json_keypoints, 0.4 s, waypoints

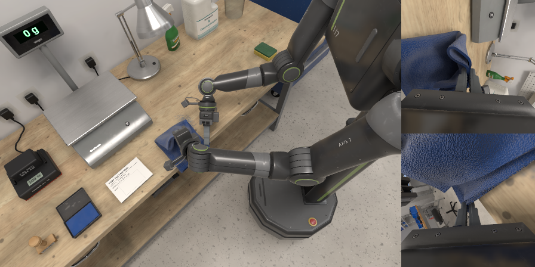R 494 18 925, 5 74 -67, -4 -67 -74, 4. L 597 30 998, 46 -71 -53, 29 -44 85, 5. Camera 444 473 1743, 8 -51 -85, -100 -2 -8
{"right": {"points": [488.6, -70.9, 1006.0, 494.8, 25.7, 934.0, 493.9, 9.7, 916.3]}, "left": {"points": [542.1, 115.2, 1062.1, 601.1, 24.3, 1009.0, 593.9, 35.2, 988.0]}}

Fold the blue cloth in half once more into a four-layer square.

{"right": {"points": [488.0, -70.6, 1006.2, 494.1, 24.7, 932.9, 493.3, 11.2, 918.1]}, "left": {"points": [528.5, 126.5, 1051.8, 588.3, 37.2, 997.4, 582.4, 46.1, 980.1]}}
